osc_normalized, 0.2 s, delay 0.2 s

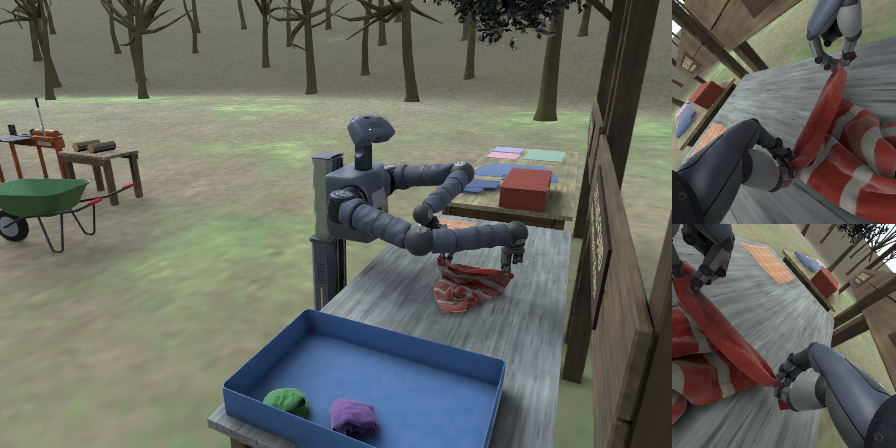R 622 -40 906, 5 4 -100, -18 98 3, 2, tips 15 40 125, 23 59 124, 6 55 127, -10 41 57, -22 41 52. L 406 -18 906, 2 1 -100, -62 -79 -2, 2, tips 16 -33 125, 25 -50 126, 6 -50 125, -10 -43 56, -22 -42 51. Base. Camera 761 -1570 1616, -44 83 -34, 89 46 -2

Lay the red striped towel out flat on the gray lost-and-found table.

[0.000, 0.000, 0.000, 0.000, 0.000, 0.000, 1.00, 0.000, 0.000, 0.000, 0.000, 0.000, 0.000, 0.000, 0.000, 0.000, -0.001, 0.007, -0.006, 0.000, 0.000, 0.000, 0.002, -0.001, 0.002, 0.000, 0.000, 0.000, 1.00, 0.000, 0.000, 0.000, 0.000, 0.000, 0.000, 0.000, 0.000, 0.000, 0.000, 0.000, 0.000, 0.000, 0.000, 0.000, 0.000, 0.000, 0.000]
